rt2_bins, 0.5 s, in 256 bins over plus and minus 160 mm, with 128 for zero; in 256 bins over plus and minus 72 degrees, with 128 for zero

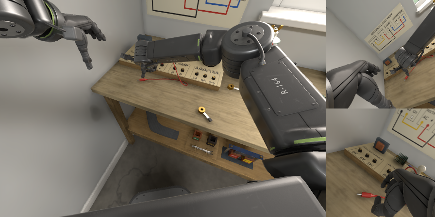R 652 -1 52, 8 21 -97, 91 -42 -2, 13, tips 14 22 90, 14 58 92, 6 36 62, -8 34 55, -18 33 50. L 487 120 281, 23 -7 -97, -92 29 -24, 81, tips 13 10 103, 18 -89 104, 3 -90 105, -11 -90 102, -24 -88 86. Base. Camera 126 -9 483, 58 -9 -81, -15 -99 0

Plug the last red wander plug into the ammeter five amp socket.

0 135 122 112 150 118 162 214 128 128 128 128 128 128 128 128 128 128 128 128 128 128 128 128 128 128 128 128 128 0 128 128 128 128 128 128 128 128 128 128 128 128 128 128 128 128 128 128
